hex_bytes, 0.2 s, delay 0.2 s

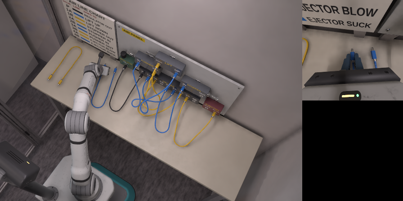R -213 1656 899, 16 81 56, 96 0 -28, 13. Base. Camera 2536, 4 92 39, 100 -4 0

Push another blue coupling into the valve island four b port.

93080F5FF7E388980EFEE800800800
